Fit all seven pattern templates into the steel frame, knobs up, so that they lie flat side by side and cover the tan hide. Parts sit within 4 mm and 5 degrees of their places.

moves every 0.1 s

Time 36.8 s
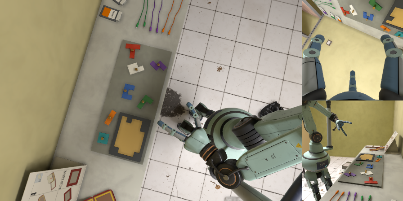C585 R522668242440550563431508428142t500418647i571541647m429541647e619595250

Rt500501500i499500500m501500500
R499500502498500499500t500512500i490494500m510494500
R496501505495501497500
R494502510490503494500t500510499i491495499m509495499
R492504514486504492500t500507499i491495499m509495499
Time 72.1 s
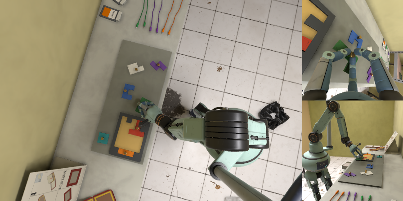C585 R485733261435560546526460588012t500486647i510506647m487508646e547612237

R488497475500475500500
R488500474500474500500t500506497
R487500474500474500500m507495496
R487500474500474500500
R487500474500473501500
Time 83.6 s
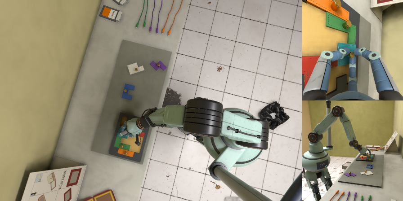C585 R460745225431564466432459561012t500484646i510505646m488507647e536624244

R500501500500500497500t500505498i498499499
R499502500499500496500
R499501500499500497500
R499501500499500498500
hold
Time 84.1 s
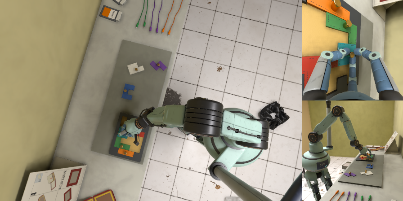C585 R459745224435567465430463561012t500484646i511505646m488507647e536624244

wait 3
Rt500502499i499499500m502497499
Rt500501500i499500500m501500500
R499499500t500498500i502501500m498501500
Rt500496500i504502500m496502500
R499499500t500496500i504502500
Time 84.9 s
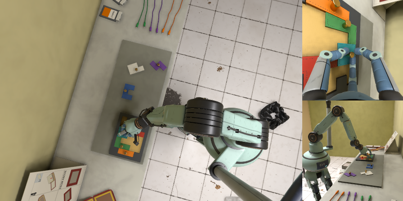C585 R459745225435567465430464561017t500481646i513507646m486508647e536624244

R500498500t500497500i503502500
Rt500498500
R500500499t500501500i503502500m497502499
Rt500501500m498501499
Ri502502500
R500499500
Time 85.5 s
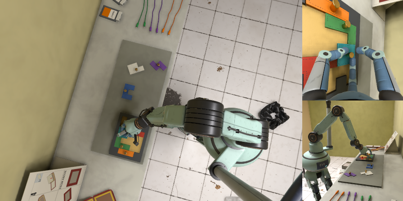C585 R459745224435567465430464561024t500480646i517509646m482510647e536623244

R500494500
R500487501
R501480506500503501500
R501476514500506501500
R503480527499512501500
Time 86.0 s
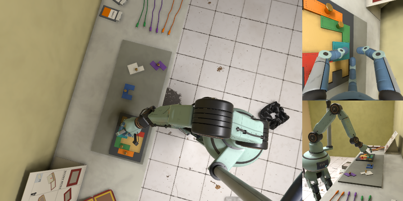C585 R459737227433566468433463564024t500480646i517510646m482510647e542618244

R503487540499518502500
R503494548499521503500
R503498552499523503500
R504501554500525503500
R503501553501525504500
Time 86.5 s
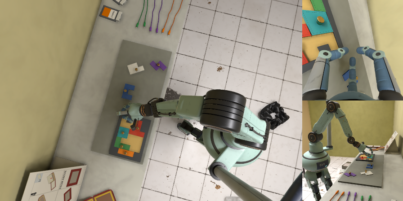C585 R461733254422562496465462586024t500480646i517510646m482510647e546615249

R503505552501524503500
R502508551501523503500
R502511544501520503500
R502514536501517502500
R501512524501512501500
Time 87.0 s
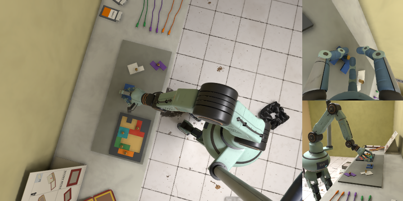C585 R463737280423558528503460591024t500480646i517510646m482510647e542620254

R500509514501507501500
R500505505
R500502501500501500500
hold
hold
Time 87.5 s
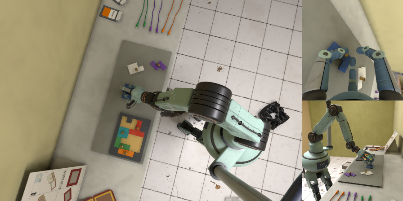C585 R463740284425557533509459591024t500480646i517510646m482510647e540622255

hold
R500503500
R500507500
R500511500
R501513500
R501511500
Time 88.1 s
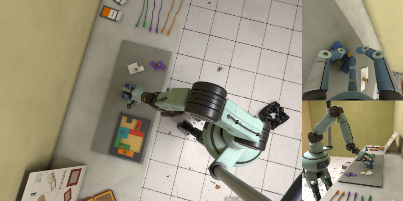C585 R463744284425557533509459591024t500480646i517510646m482510647e538626256

R500508500t500504500i496498500m504498500
R500505500
R500504500t500504500i496498500m504498500
Rt500504500i496498500m505497500
Rt500504500i496498500
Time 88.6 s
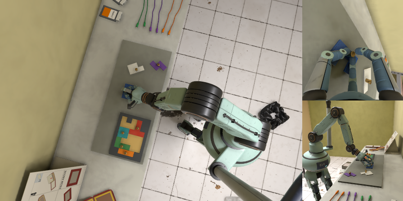C585 R463747284425557533509459591015t500485646i513508646m486508647e536628257

Rt500499500i496498500m500499500
Ri496497500
Rt500502499i499499499m504497498
Rt500506498i495497497m508495496
Rm507496497
hold
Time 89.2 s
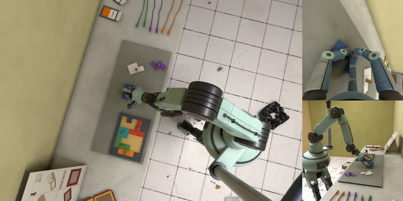C585 R463747284425557533509459591011t500485646i510506646m488508647e536628257

hold
R500493500
R500486500
R500478498500498500500
R501473495500495500500
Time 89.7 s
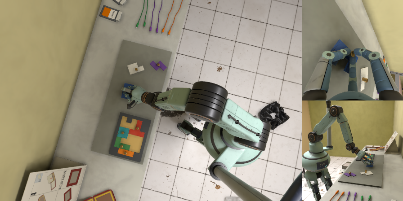C585 R463741284425557532508459591011t500486646i510506646m488508647e540623255

R501474489500489500500m507495496
R501480483500483500500t500505498i494497497m508495496
R501489479500478500500t500506498
R502497476501475500500
R502500474500474500500
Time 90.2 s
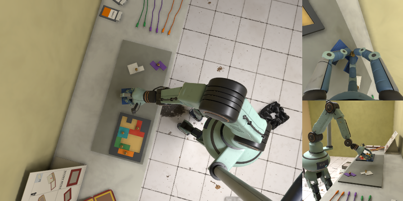C585 R464733273418557506477458588011t500486647i510506646m488508647e547617257

R502500474500474500500
R501501475500474500500
R501501474500474500500
R501501474500474500500
R501500473499473500500
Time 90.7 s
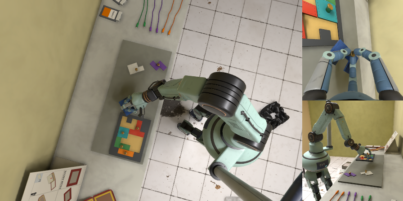C585 R464733258425557468439458568011t500486647i510506646m488508647e547619261

R500500473499473500500
R500501473500474500500
R500501472500474500500
R500502473500474500500
R500506477500477500500
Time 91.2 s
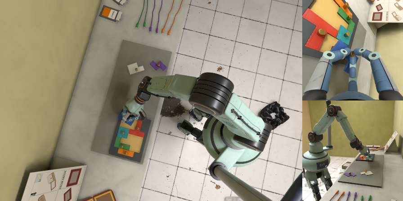C585 R465733242449557436414459531011t500486647i510506646m488508647e541625262

R500510482500482500500
R500514487500488500500
R500515492500493500500
R500512496
R500509499500499500500
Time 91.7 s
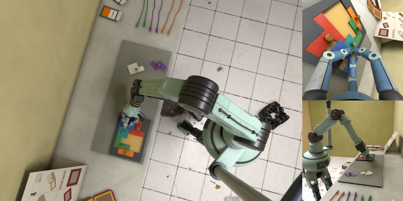C585 R465740235464557427410459512011t500486647i510506646m488508647e535633262

hold
hold
hold
hold
Rt500506497i495498498m508495496
hold
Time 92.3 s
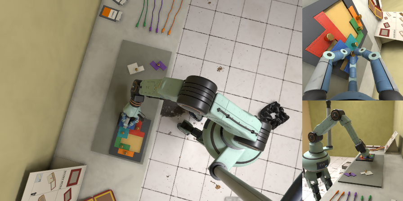C585 R465741235464557427410459512011t500486647i510506646m488508647e534633262

hold
R502502499504499500500
R504504499508497501500
R503505499506498501500
R501504499
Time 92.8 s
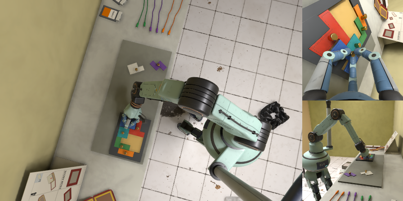C585 R467743235465563430410457507011t500486646i510506647m488508647e535632261

R500503500
R500502500
R501501499
R501500498
R500501499498500498500
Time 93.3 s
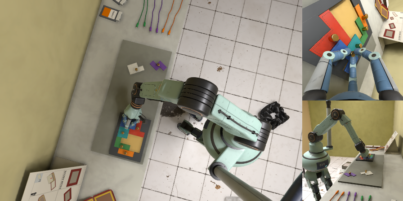C585 R467744235465563430410457507011t500486646i510506647m488508647e535632260

R500503500496500496500
R499505501496500496500
R499504501496500497500
R500502501
R500501501499500500500
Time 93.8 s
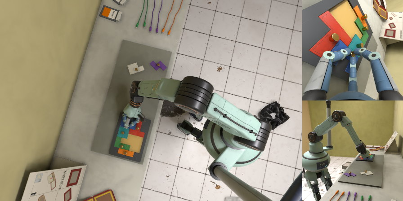C585 R467745235469560426408463509011t500486646i510506647m488508647e533636262

R500500500
hold
hold
Rt500504498i496498498m506496497
R500499500t500501499i499499499m502498499
Rt500499500i501501500m499501500
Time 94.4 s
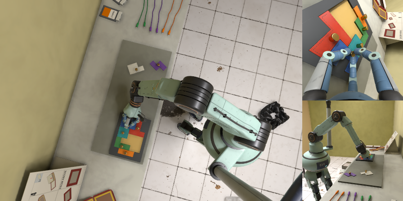C585 R467745235469559426408463509011t500486646i511506647m488508647e533636262

R500499500t500497500i503502500m497502500
R500498499t500495500i505503500m496503500
Rt500494500i506504500m495502500
Rt500497500i505503500
hold
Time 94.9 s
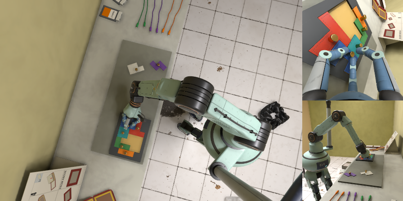C585 R467744235469559426408463509024t500479647i516510647m483511647e533636262

Rm499499499
hold
R500499500
R500494500
R500487501
R502480504500503500500
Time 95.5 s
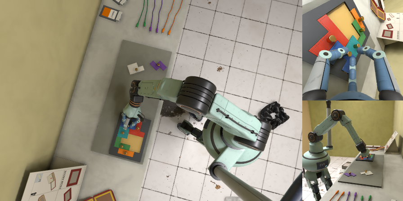C585 R467741235468559426408463510025t500480647i518511647m482510646e534634262

R505476510500507500500
R511480519500513500500
R515487527500519500500
R518493532501522500500
R519497535501524500500
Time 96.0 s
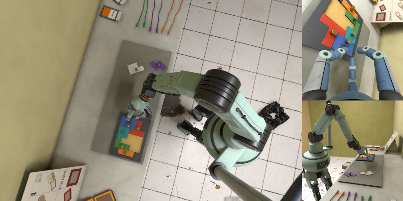C585 R473733248446560441416462539025t500480647i518511647m482510646e545622263

R520500536501525499500
R519501535501525499500
R519501536501526500500
R519500535501525500500
R519500534500525499500
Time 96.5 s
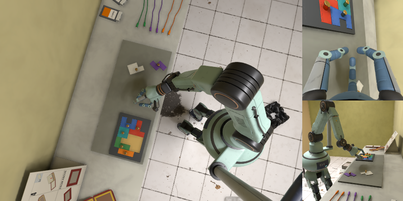C585 R484733269425561473443462573025t500480647i518511647m482510646e556614265

R518500534500525499500
R518500535501526499500
R517500534501525499500
R518500534500526499500
R517500534500526499500
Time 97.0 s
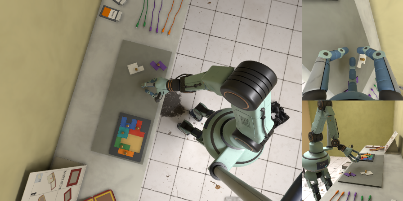C585 R494733289423563511483463591025t500480647i518511647m482510646e561611265

R517500535501526499500
R516500534501525499500
R516499534500526500500
R516500534500526500500
R515503535500526499500
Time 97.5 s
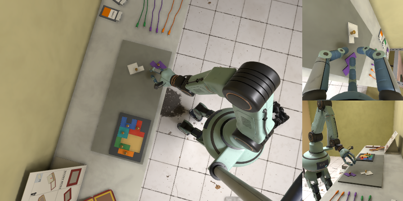C585 R505733309438564545527463589025t500480647i518511647m482510646e562609264

R514507533500525499500
R511511528501521499500
R509513523501517499500
R506512516500512500500
R503508509500507500500
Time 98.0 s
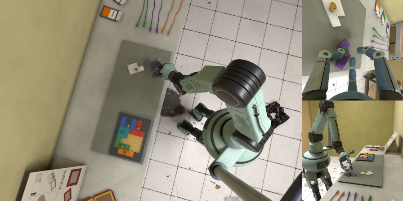C585 R511739322456564562553462576025t500480647i518511647m482510646e557614267

hold
R499501501
hold
hold
hold
R500504500
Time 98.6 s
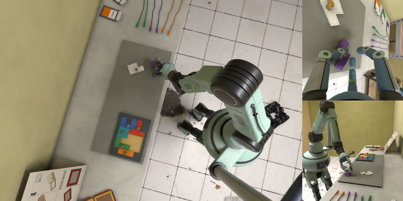C585 R511740322457564563554462575025t500480647i518511647m482510646e556615268

R501507500
R501511500
R500512499
R500511500
R500508500t500505500i496497500m504498500
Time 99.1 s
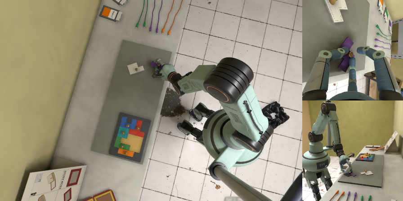C585 R511745322457564563554462575025t500480647i518511647m482510646e553620270

R500506500
R500504500t500505500i496497500
Rt500505500i495497500m504498500
R500501500t500505500m499500500
Rt500499500i495497500m499500500
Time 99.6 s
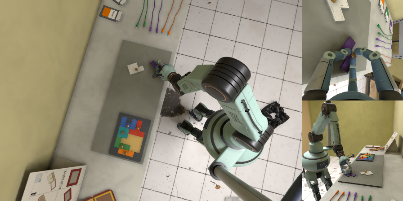C585 R511747322457564563554462575014t500487647i512507647m486509647e552621271

Rt500501499i498499499m502498499
Rt500505498i494496496m507495497
Rt500507497i493496495m508494496
Rt500505498i494496496m506495497
hold
Rm506495497
hold
R500499500
R500493500i493496497m507495497
R500486499t500505498
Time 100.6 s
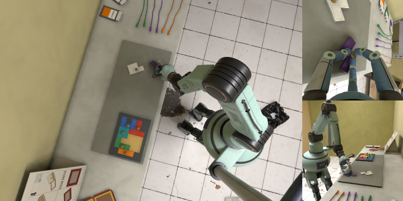C585 R511746322457564563554462575012t500487646i511506646m486509646e553620271

R498478496i494497497
R496474489500498500500
R492476476500496500500
R487482465500495500500
R483490456500494500500
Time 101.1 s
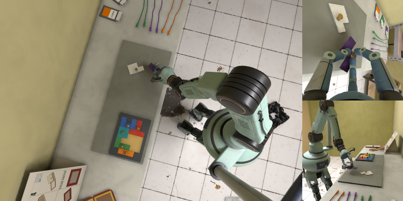C585 R508734312454564561550462578012t500487647i511506646m486509647e558610260

R481497452500493500500
R481500451500493500500
R482500451500493500500
R482500450500492500500
R481500450500492500500
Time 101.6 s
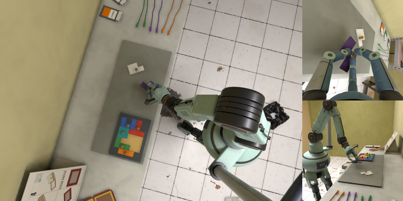C585 R497733285446564555539461583012t500487647i511506646m486509647e553609248

R481500450499493500500
R481500450499493500500
R481500450500492501500t500506497i495498498m508496496
R481500450500492501500
R482500450499492500500
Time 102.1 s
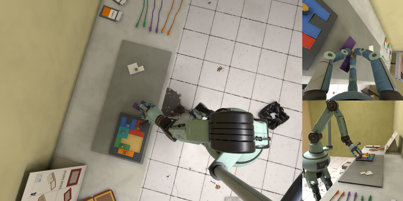C585 R486733258439564547527461588012t500488646i511507647m487509647e549610234

R482500450499492500500
R481500450500492500500
R481500450500493500500
R482500450499493500500
R482501452499492500500
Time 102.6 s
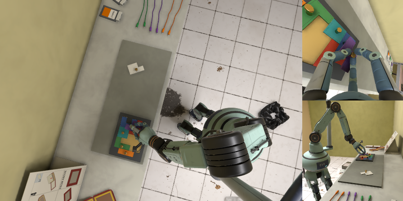C585 R475733230433564538515461591012t500488646i511507647m487509647e546612221

R484505459500493500500
R488510466500495500500
R492514477500496500500
R495515487
R497512494
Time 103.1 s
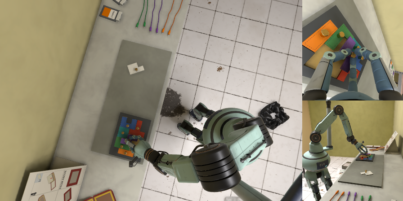C585 R468739214430564533507461592012t500488646i511507647m487509647e540618212

R499508499
R500505500
hold
hold
hold
hold
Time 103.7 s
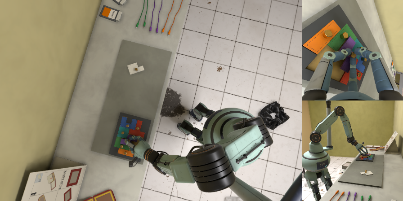C585 R468741214430564532507461592012t500488646i511507647m487509647e538620211

R501502502495501499500
R501504502492501498500
R500505502494501499500
R500505500
R500503500
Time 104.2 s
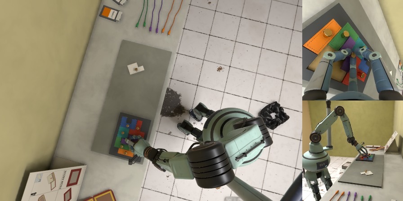C585 R468744214432567528508469595012t500488646i511507647m487509647e538620213

R500502500
R500501502i494498497m508494495
R501500502501500500500
R501501500503500500500
R501503499505500501500
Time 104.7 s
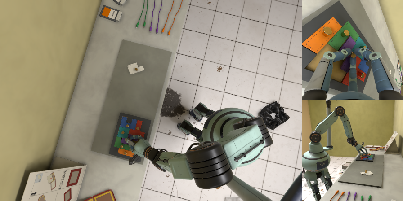C585 R468744215431566530508466594012t500488646i511507647m487509646e537621213

R500503499505500502500
R499503499505500501500
R499502499
R498501500
R499501500
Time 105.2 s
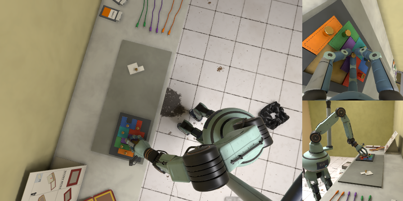C585 R468745214431564534508461592012t500488646i511507647m487509646e536623210

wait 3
R500500500t500503499i497498499m504497498
R500499500t500499500i499500500m500499500
R499499500t500498500i502501500m498501500
R499499500t500496500i504502500m497502500
R499499500t500493500i506503500m495503500
